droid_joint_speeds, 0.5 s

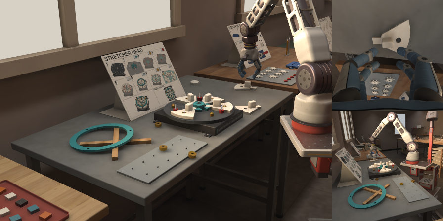R joints 69 29 105 -11 39 -38, 473 -544 78, -6 -17 -98, 92 -39 1, 42, tips 18 -29 147, 18 29 147, -18 29 147, -18 -29 147. Torso joints 373. Base. Camera 770 1427 584, 7 -94 -34, -100 -7 -2

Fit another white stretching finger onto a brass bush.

[0.00, 0.10, 0.05, -0.04, -0.14, 0.05, 0.67, 0.000, 0.000, 0.000, 0.000, 0.000, 0.000, 0.000, 0.000, 0.000, 0.000, 0.000, 0.000, 0.000, 0.000, 0.000, 0.000]
